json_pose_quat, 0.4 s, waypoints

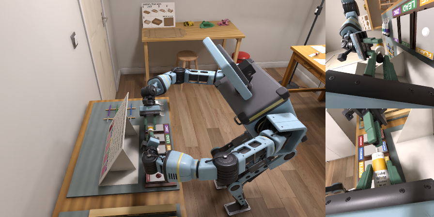R 642 -18 143, 10 78 -61, 99 -13 0, 34. L 653 54 156, -13 -97 -20, 44 12 -89, 17. Base. Camera 736 840 972, -15 -77 -63, -98 20 -1
{"right": {"position": [0.642, -0.018, 0.143], "rotation": [0.291, -0.676, -0.592, -0.329], "gripper": 0.034}, "left": {"position": [0.653, 0.054, 0.156], "rotation": [0.092, 0.217, 0.744, -0.625], "gripper": 0.017}, "base": [0.000, 0.000, 0.000]}

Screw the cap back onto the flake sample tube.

{"right": {"rotation": [0.289, -0.674, -0.594, -0.330], "gripper": 0.033}, "left": {"position": [0.652, 0.049, 0.154], "rotation": [0.093, 0.219, 0.744, -0.624], "gripper": 0.014}, "base": [0.000, 0.001, 0.000]}
